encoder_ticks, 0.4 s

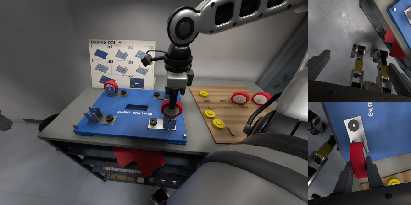R joints -15 127 29 134 124 -74 4, 292 -243 1027, -2 -1 -100, 76 -66 -1, 24. L joints 120 48 -89 112 118 -103 68, 359 179 1107, 0 0 -100, 0 -100 0, 110. Torso joints 380. Base. Head -34 42. Camera 110 -46 1260, 62 -42 -67, -56 -83 0
1882,3495,2375,3572,3456,1211,2092,24,3413,2592,1031,3322,3388,874,2817,110,380,0,0,2048,1661,2525

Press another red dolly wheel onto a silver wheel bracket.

1841,3495,2349,3597,3397,1268,2106,0,3413,2593,1032,3322,3388,875,2816,110,381,0,0,2048,1662,2525
